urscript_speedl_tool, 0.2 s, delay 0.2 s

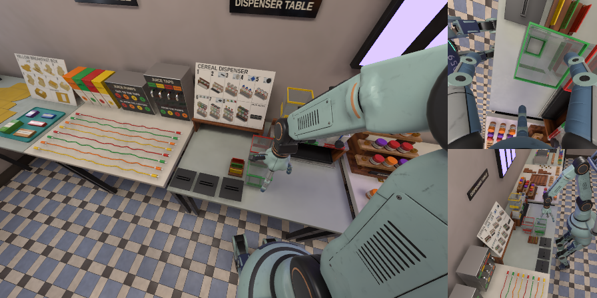R 189 556 283, 1 100 0, 46 0 89, 142, tips 0 -81 146, 71 41 146, -70 40 147. Base. Camera 720, 0 81 59, 100 0 0

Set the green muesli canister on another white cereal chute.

speedl(in_tool([0.000, 0.000, 0.000, 0.00, 0.00, 0.00]), a=5)
rq_move(0)
set_thumb([0.000, 0.000, 0.000])
set_index([0.000, 0.000, 0.000])
set_middle([0.000, 0.000, 0.000])
set_base([0.114, -0.112, 0.45])
